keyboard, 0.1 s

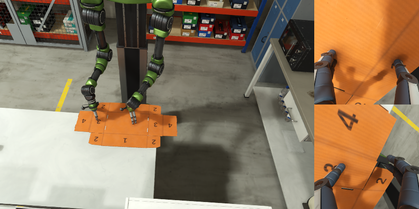R -417 1524 1142, -10 98 17, -46 -20 86, 97, tips 0 -60 145, 12 54 147, -12 54 147. L -127 1540 1140, 0 100 -1, -41 1 91, 126, tips 0 75 146, 12 -78 145, -12 -78 145. Base. Camera 2354, 4 77 63, 100 -5 0

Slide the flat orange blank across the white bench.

R> a1 f1 x17 L> x5 index 0 2 0
